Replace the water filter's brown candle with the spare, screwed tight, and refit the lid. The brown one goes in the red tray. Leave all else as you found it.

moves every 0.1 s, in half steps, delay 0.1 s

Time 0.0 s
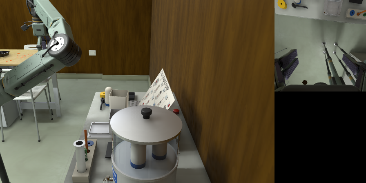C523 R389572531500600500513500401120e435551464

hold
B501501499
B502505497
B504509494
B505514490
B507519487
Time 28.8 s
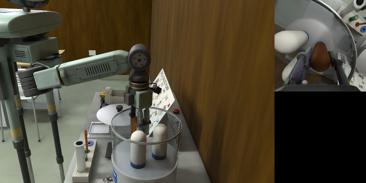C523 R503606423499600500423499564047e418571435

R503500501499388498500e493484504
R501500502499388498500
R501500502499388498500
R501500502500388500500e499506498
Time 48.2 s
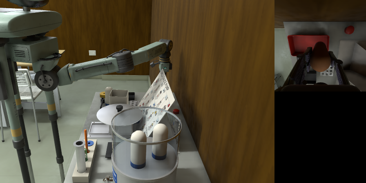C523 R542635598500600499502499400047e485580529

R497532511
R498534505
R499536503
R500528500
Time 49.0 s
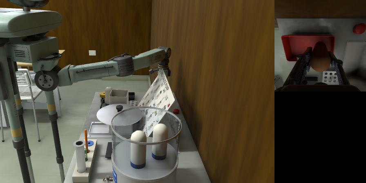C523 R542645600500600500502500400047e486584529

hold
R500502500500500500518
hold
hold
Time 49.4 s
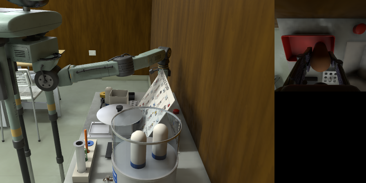C523 R542646600500600500502500400056e486585529

hold
hold
hold
R500492500
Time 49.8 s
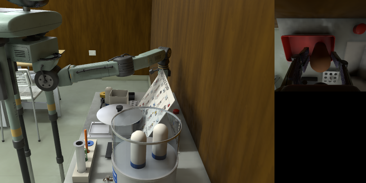C523 R542646600500600500502500400065e486585529

R500480500
R500460500
R500442500500496500500
R496426500500490500500
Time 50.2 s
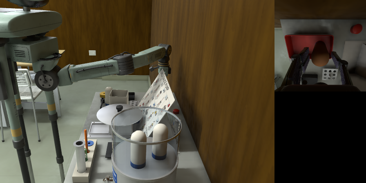C523 R542636600500600500504500400065e485581530

R486416499500486500500
R469420494500482500500
R450436491500478500500
R429460486500476500500
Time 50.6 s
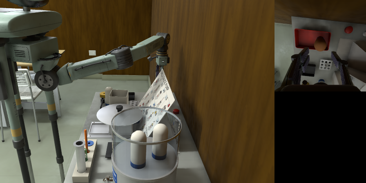C523 R535622599500600500516500401065e484573525

R410480485500472500500
R402494483499470503500
R397498483499468503500
R396502481499466503500
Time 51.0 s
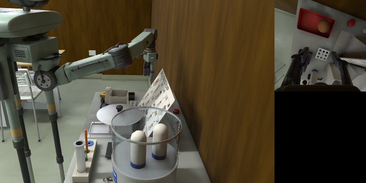C523 R512619595501600500541500409065e482569512

R394502480499466503500e489488451
R395502482499466503500
R396500484499466503500
R397500483501468502500
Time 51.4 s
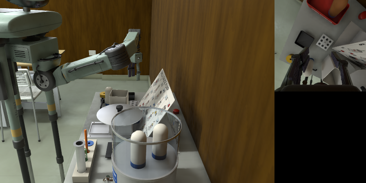C523 R493619591501600500560499420065e480566502

R393502483501468502500
R395504482499470503500
R396506484499470503500
R407516484499474503500
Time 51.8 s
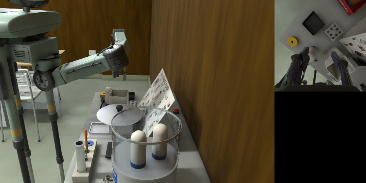C523 R471619588501600500576499435065e479566498

R425530488499480503500
R451540493499486503500
R473540496499490503500
R487530498501494502500
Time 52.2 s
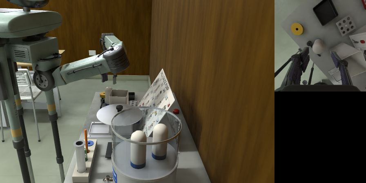C523 R459627586501600500583499445065e480569498

hold
R500502500
hold
hold
R499512503
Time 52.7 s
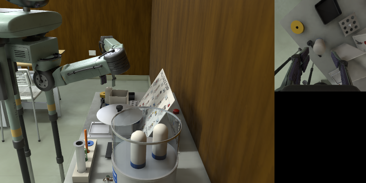C523 R459628586500600500584500445065e480570498

R499526507
R499542507
R499550503e506514506
R500556500
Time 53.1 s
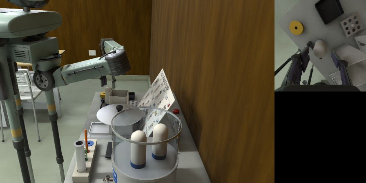C523 R459635587500600500584500445065e482572499

R500554500
R500544500
R500530500
R500516500
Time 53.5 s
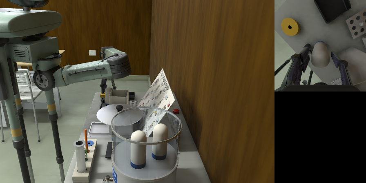C523 R459646587500600500584500445065e483576500

R500506500
hold
hold
R500500500500500500472
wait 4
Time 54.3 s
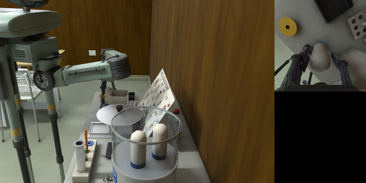C523 R459647587500600500584500445065e483577500

hold
hold
hold
hold
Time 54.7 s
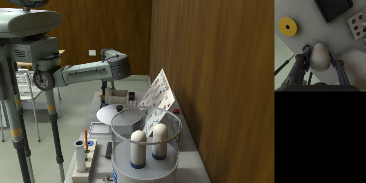C523 R459647587500600500584500445048e483577500

hold
hold
hold
R500492500
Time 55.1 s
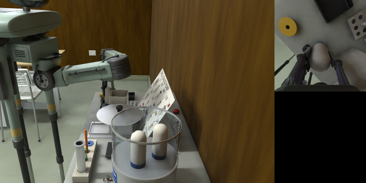C523 R459647587500600500584500445047e483577500

R500476500500502500500
R500456500500506500500
R500432500500508500500
R500414500500510500500
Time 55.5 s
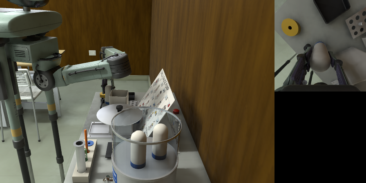C523 R459638587500600500582500443047e482573499

R501400502500514500500
R501392497498516501500
R502388492498516501500
R507398476500516500500
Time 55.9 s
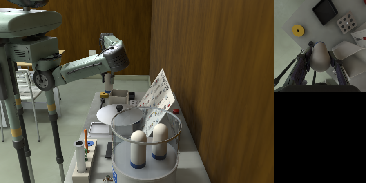C523 R459618586500600500576500435047e478562498

R512414455500516500500
R519434430500518500500
R525454412499520498500
R528468401498520501500e456504406
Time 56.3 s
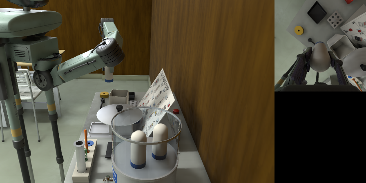C523 R462601575500600501567501426047e471559484

R530472395498520501500
R530474395498522501500
R530474395497522499500
R530476395497522499500e441514420
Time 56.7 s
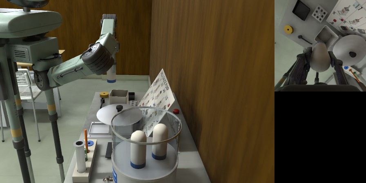C523 R469594550500600500553500415047e460562464

R530476395500522500500e420494423
R530476395500522500500e415490430
R531474393498524501500e411484441
R531474393498524501500e414484451
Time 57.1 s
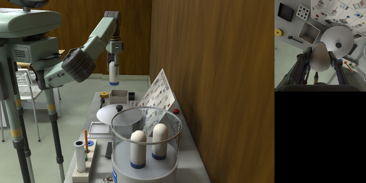C523 R474590530500600501540501408047e443561449

R528474396497524499500e429496461
R530474395499524498500e439504467
R530474395499524498500e430486476
R531474397498524501500e437480484
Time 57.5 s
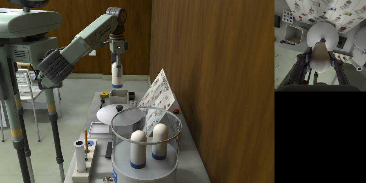C523 R480584508500600501523501403047e427560442

R530472395497524499500e455490488
R530474395497522499500e468502488
R532476394499522498500e474496494
R531476397500522500500e475486500
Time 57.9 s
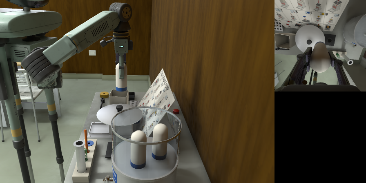C523 R487578482500600501504501400047e419559440

R530476395498524501500e478476505
R530478395497522499500e484476509
R532482394497522499500e492478511
R532486392497522499500e501482511
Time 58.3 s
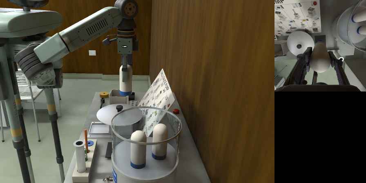C523 R493573460499600501487501401047e416554441

R533490393497520499500e510486510
R532494394499518498500e520490512
R532498396499518498500e527494513
R529506407497518499500e531500511
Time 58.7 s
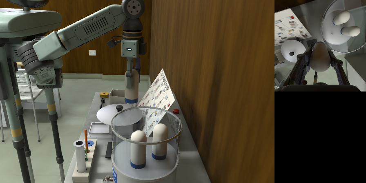C523 R499572439500600501475501403047e420552444

R524518423497514499500e530506504
R519536447497510499500
R512554468497510499500
R509566486497510499500
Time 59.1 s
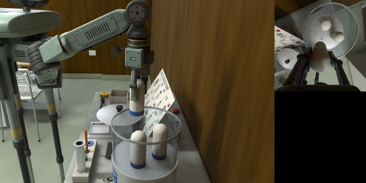C523 R503579424500600500464500407047e423555443

R504572495498510501500
R503572501500510500500
R501572502502510499500
R500564500502508499500
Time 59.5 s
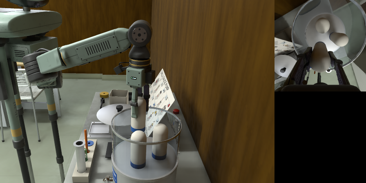C523 R504594424500600500457500410047e419562438

R500552500500506500500
R500532500
hold
hold
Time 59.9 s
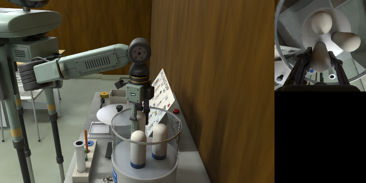C523 R504602424500600500455500411047e418566436

hold
hold
R498502501
R498506501
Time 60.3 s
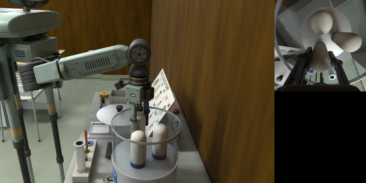C523 R504602424500600500455500411047e417566436

R500510500
R500512500
R500512500
R499510498
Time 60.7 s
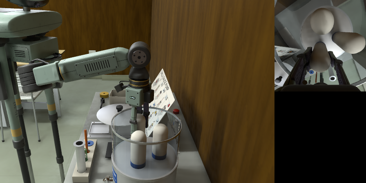C523 R504605424500600500455500411047e417568435

R500506500
hold
hold
R500504500500544500500
R500504500500590500500
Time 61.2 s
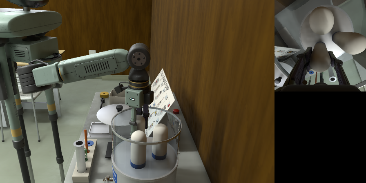C523 R503605423500600500452500412047e417567435

R500502500500608500500
R500502500500610500500
R500502500500610500500
R500502500500612500500e496476509
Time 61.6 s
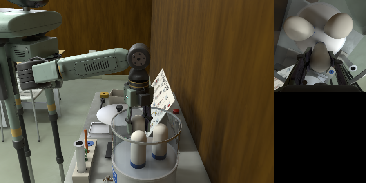C523 R503606424500600500402500481047e416564436

R500502500500610500500
R500502500500608500500
R500502500500608500500
R500502500500610500500e498498501
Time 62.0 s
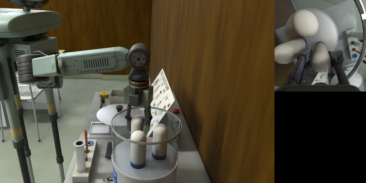C523 R503606424500600500413500550047e416559438

R500502500500608500500
R500502500500610500500e498498501
R500502500500608500500e501506497
R500500500500608500500
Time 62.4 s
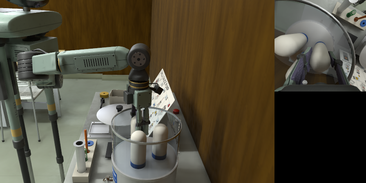C523 R503606424500600500476500597047e416560438

R500500500500608500500e496496502
R500500500500608500500e501506497
R500500500500608500500
R500500500500608500500e497502499
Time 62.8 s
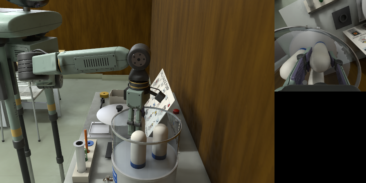C523 R504606424500600500553500585047e416559438

R500500500500608500500e501506497
R500500500500608500500
R500500500500608500500e498498501
R498500501500608500500e499504498
